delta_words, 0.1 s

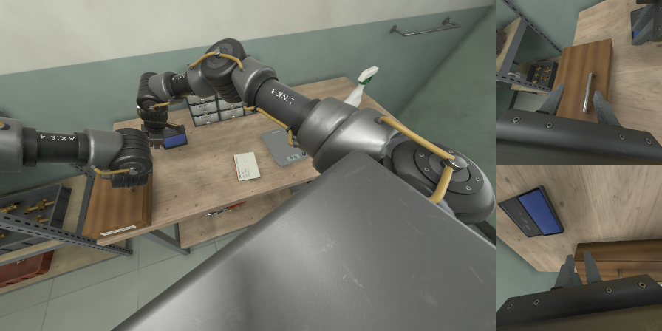R -377 540 475, -41 90 13, 26 26 -93, 20. L -421 500 313, -62 66 42, 78 59 23, 55. Base. Camera 1558, 0 83 56, 100 0 0

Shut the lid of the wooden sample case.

R near 1 L left 10 up 49 near 7 tipaway 0 B500500500
